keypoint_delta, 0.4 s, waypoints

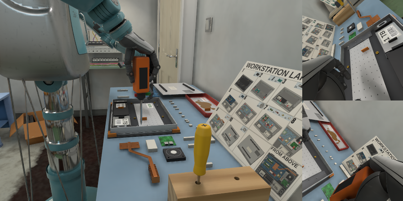R -30 120 617, 2 100 1, 91 -2 42, 36, tips 15 19 124, 20 70 125, 4 70 125. L -27 277 922, -1 99 11, -55 -10 83, 31, tips 16 -15 108, 16 -79 109, 6 -43 74. Base. Camera 348, 0 30 95, 100 0 0

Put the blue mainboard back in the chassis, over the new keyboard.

R500500500513499505487500493t502529492i500481494m500490497 L501510594494502476502498508t500495500i500505499m500500499 B500500500
